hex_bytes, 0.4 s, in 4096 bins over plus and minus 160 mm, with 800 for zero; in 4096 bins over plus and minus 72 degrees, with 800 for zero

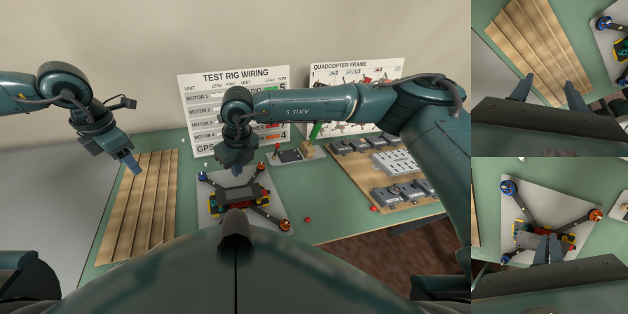R 5 371 280, 0 100 0, 75 0 66, 5. L -286 324 269, -1 100 1, 81 1 -59, 62. Base. Head 0 48. Camera 473, 0 74 67, 100 0 0

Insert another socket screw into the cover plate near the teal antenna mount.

8875318DC801808470FFF800800800800800800703800800800800800
